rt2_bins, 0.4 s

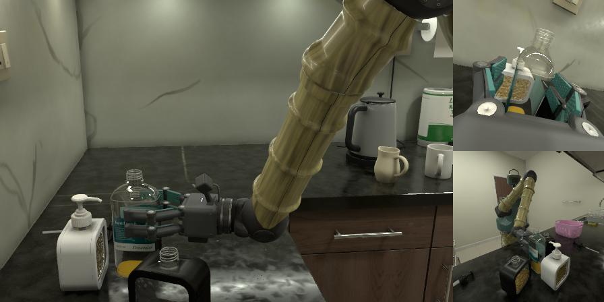R 825 -399 128, 98 -20 1, -20 -98 1, 86. Camera 750 376 455, -11 -96 -27, -99 11 0

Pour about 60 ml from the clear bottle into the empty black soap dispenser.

0 97 135 130 128 128 128 0
